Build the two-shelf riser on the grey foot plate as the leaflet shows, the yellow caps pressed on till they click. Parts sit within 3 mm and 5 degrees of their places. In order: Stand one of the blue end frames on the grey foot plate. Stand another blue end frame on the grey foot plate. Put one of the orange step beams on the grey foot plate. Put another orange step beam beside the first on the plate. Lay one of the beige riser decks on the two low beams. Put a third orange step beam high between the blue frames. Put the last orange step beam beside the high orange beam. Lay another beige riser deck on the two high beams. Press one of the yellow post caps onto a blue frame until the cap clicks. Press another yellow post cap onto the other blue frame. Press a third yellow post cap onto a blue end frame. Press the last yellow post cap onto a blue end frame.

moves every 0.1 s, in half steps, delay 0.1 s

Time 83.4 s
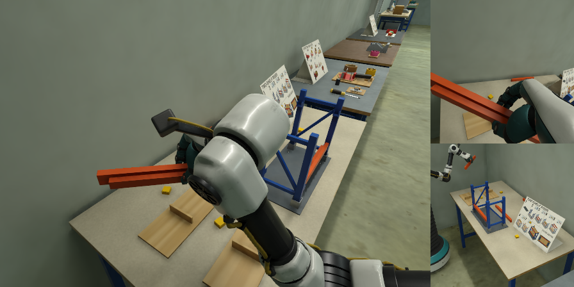C534 R484580343463593508480484597021t515529624i523564625m506565625r490542556l478542551e545607300

hold
R502496496
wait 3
B500499500
B498497500
B496493500
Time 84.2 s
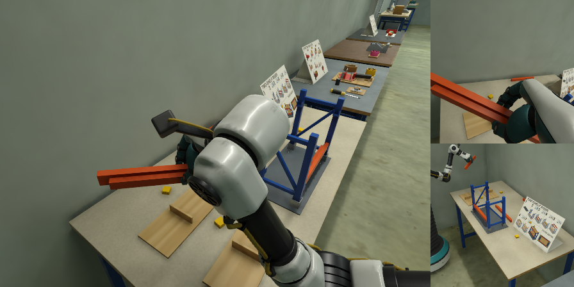C534 R484580343463593508480484597021t515529624i523564625m506565625r490542556l478542551e546607301

B494489500
B491485500
B489481500
B488478500
B486474499
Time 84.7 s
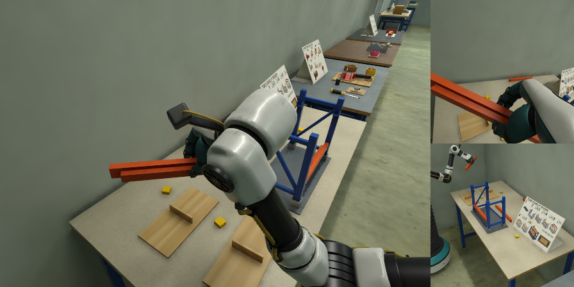C534 R490580351463593508481484597021t515529624i523564625m506565625r490542556l478542551e552607309

B484471499
B482469500
B480467500
B479464500
B479462499
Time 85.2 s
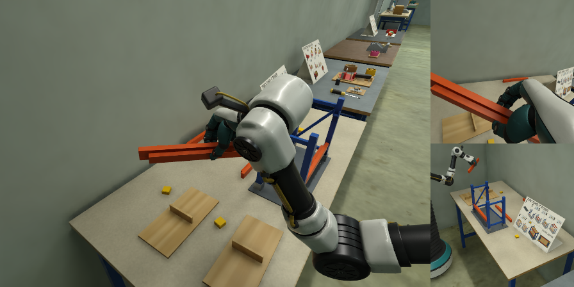C534 R501580366463593508481484597021t515529624i523564625m506565625r490542556l478542551e563607325

B478460499
B477459500
B476458500
B476458499
B476458499
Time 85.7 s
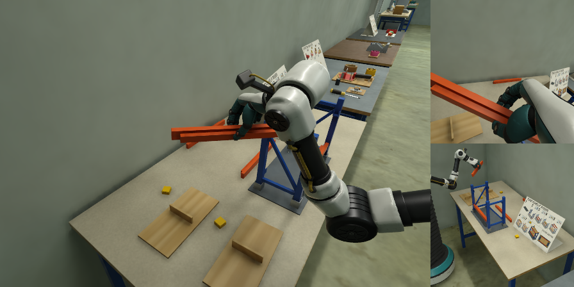C534 R513580385464593508481484597021t515529624i523564625m506565625r490542556l478542551e575607342

B476457500
B476458500
B477459499
B477460499
B478461500
